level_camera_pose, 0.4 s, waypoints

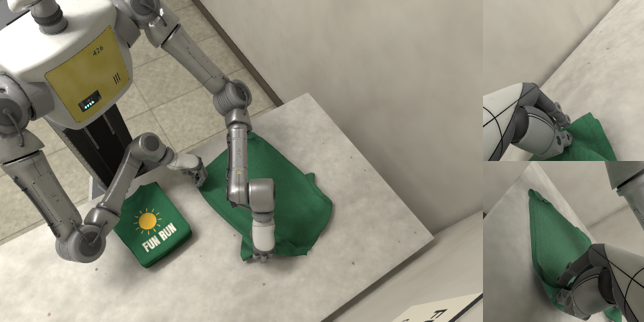R -126 1131 513, 19 93 -32, 98 -14 16, 0, tips 20 56 130, 27 64 137, 5 58 134, -11 54 132. L 89 1125 260, 1 100 -9, -11 9 99, 0, tips 19 -50 132, 26 -63 137, 6 -60 135, -11 -53 132. Base. Camera 1165, 3 89 46, 100 -3 0
R468783378519593468598486516000t500500500i500500500m500500500r500500500 L522781315501600491489509599000t500500500i500500500m500500500r500500500 B500500500

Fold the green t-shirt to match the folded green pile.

R469781380515593467597493525000t502525484i493472487m501491495 L525778316501600491492509599000t504468481i494528487m500512494
